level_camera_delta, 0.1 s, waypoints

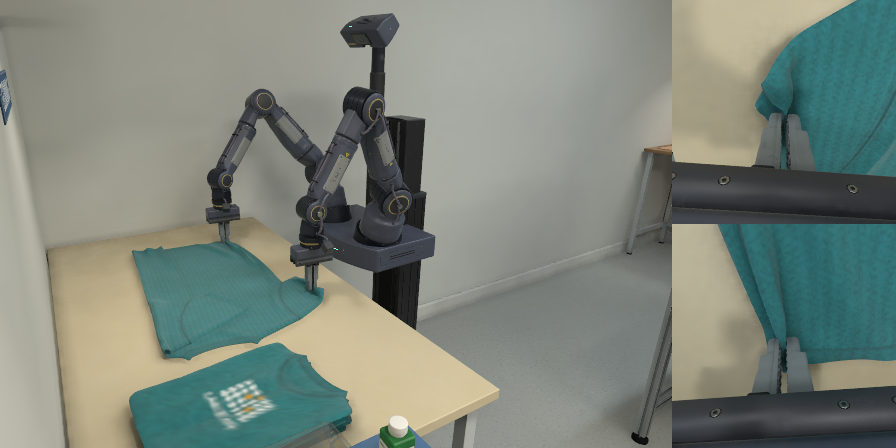R -392 609 1615, 1 100 1, -89 2 -46, 5. L -62 601 1238, 0 100 0, -89 0 -46, 4. Base. Camera 625, 0 32 95, 100 -1 0

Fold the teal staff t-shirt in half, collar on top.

R494486498501500497501 L480460490500500499502 B500501500
